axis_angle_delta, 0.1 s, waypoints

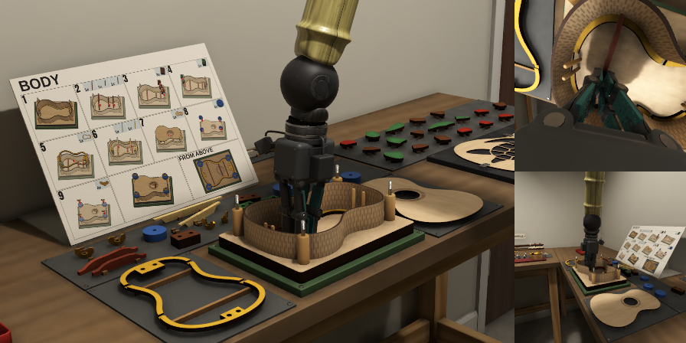R 570 -39 930, 2 13 -99, -23 -97 -13, 6. Base. Camera -67 938 1437, 56 -76 -33, -81 -58 -4

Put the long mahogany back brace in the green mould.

position: 0.1 -0.2 -0.2; rotation: -0.06 -0.96 -0.28 0.1; gripper: 0.0
base: 0.0 0.0 0.0
